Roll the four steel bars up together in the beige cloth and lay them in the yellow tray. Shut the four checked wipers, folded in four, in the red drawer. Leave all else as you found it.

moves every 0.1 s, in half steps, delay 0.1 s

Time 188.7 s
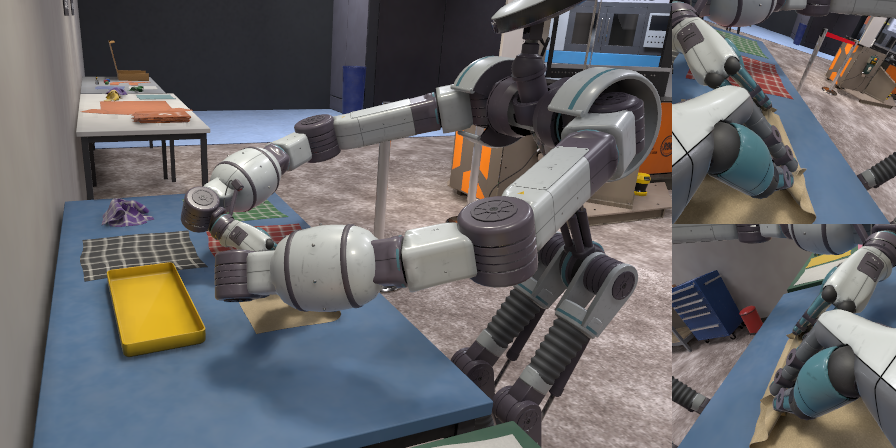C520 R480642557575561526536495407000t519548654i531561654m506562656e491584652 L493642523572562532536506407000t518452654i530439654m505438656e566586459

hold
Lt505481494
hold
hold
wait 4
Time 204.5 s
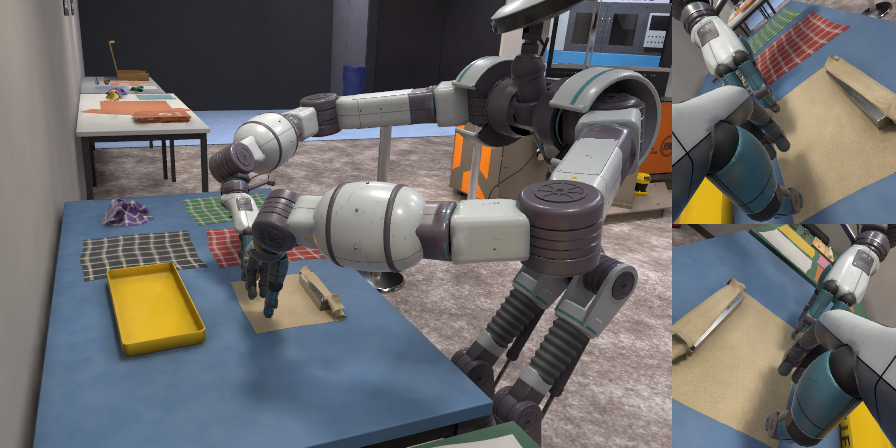C520 R455643550497600491536493407049t521523653i529593654m506593654e493572677 L468642511491599504536507407050t521478653i530407655m506407654e582574444

R492518497 L492518497
R494518496 L494518496
R497514499 L497514499
R500510500 L500512500
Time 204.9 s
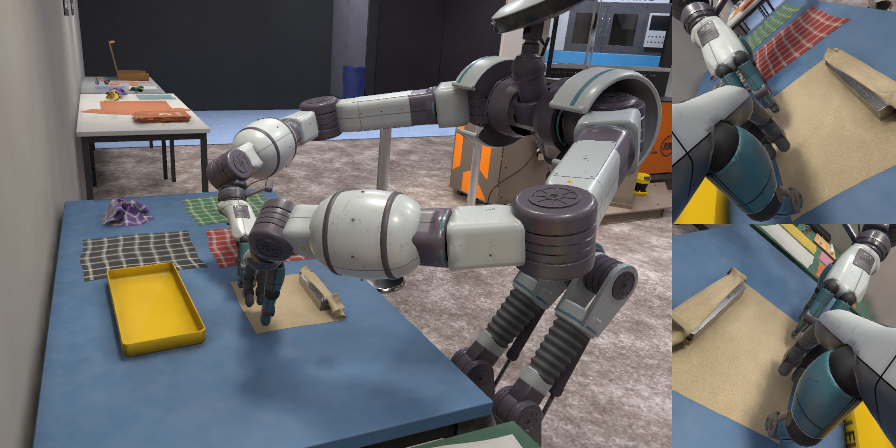C520 R454647550496600491536493407049t521523653i529593654m506593654e493574675 L467646510491599504536507407050t521478653i530407655m506407654e581577445

R501510502 L501510502
R500508500 L501508502
hold
hold
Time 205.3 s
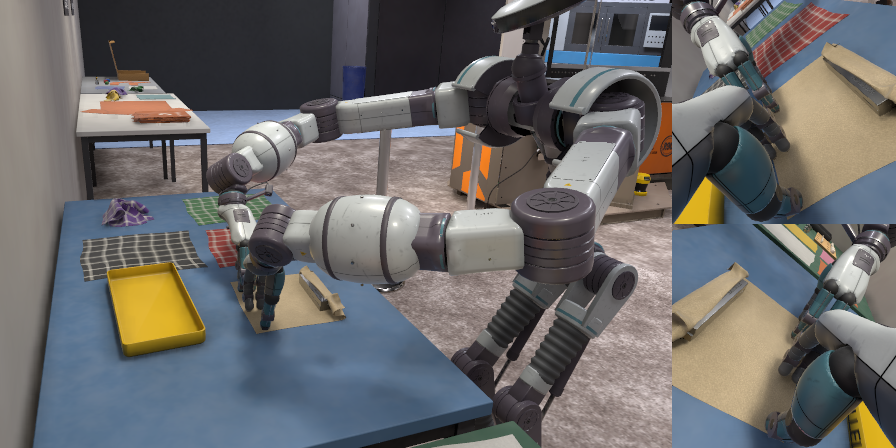C520 R454649550496600491536493407049t521523653i529593654m506593654e493575675 L467648510491599504536507407050t521478653i530407655m506407654e581578445

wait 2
R500502500 L500502500
hold
R500502500
hold
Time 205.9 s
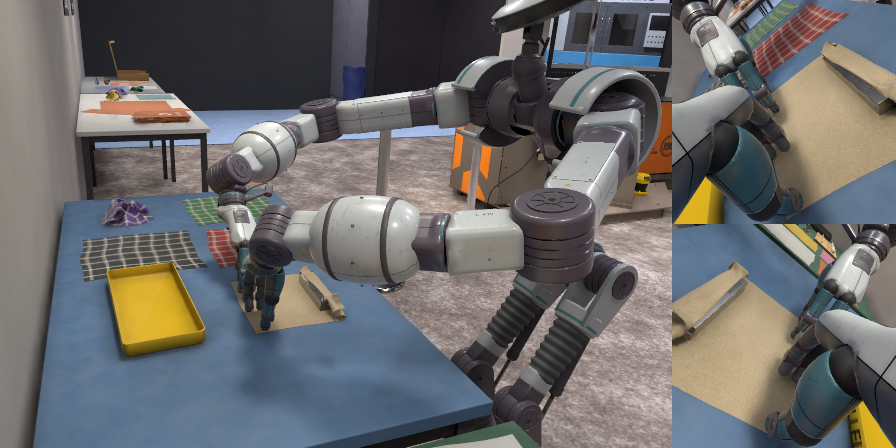C520 R454649550496600491536493407049t521523653i529593654m506593654e493575675 L467648510491599504536507407050t521478653i530407655m506407654e581578445

hold
Lt501499500
L500502500
R500502500 L499504498
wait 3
R498502501 L498506501
hold
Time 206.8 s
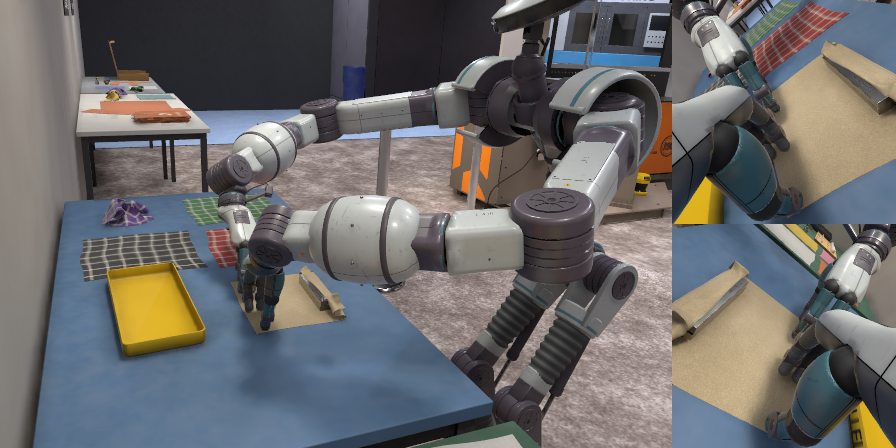C520 R454649550496600491536493407049t521523653i529593654m506593654e493575675 L466648510491600504536507407050t522477653i530407655m506407654e581578445

Lt500500499
L500506500
R499502498t500499501
L500506500
Lt500499500
R498504501 Lt500499501
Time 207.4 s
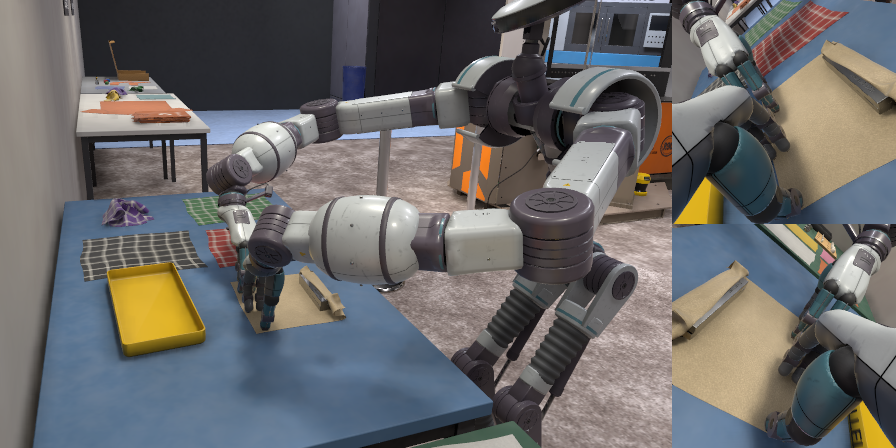C520 R454649550496600491536493407049t521523654i529593654m506593654e493575675 L467648510491600504536507407050t521478653i530407655m506407654e580578446

R498506501 L500508500
hold
hold
Lt500499500
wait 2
R499506498t500503500i500498501m500497501 L498508501t500497500i500503500m500503500
Rt500505500i500497501m500496501 L497508504t500495500i500505500m500505500
R500506496t500506500i500496500m500495500 L495508504
